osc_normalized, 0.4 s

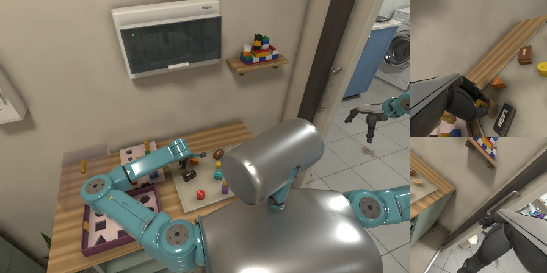R 398 -463 256, 0 0 -100, 100 0 0, 96, tips 15 -12 123, 21 106 124, 4 106 125. L 541 199 66, 0 0 -100, -100 -8 0, 9, tips 15 -34 124, 24 -58 126, 7 -58 125. Base. Camera -146 208 826, 74 -12 -66, -19 -98 -3

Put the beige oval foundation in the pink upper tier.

[0.000, 0.000, 0.000, 0.000, 0.000, 0.000, -1.00, 0.000, 0.000, 0.000, 0.000, 0.000, 0.000, 0.000, 0.000, 0.000, 0.001, -0.002, 0.094, 0.000, 0.000, 0.000, 1.00, 0.003, -0.018, -0.003, -0.001, 0.007, -0.006, -0.006, 0.004, -0.004, 0.000, 0.000, 0.000]
